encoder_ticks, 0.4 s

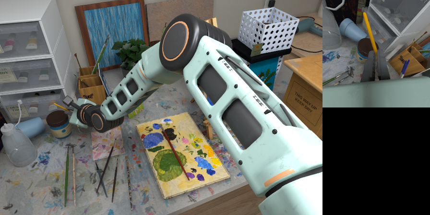R joints 7 76 32 80 -29 -35 -52, 810 259 138, 80 52 -31, 60 -58 55, 5. Torso joints 197. Camera 65 189 700, 71 -28 -65, -39 -92 -2
2129,2918,2410,2960,1720,1654,1456,5,197

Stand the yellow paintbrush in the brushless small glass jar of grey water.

2131,2963,2408,2914,1681,1657,1474,0,197
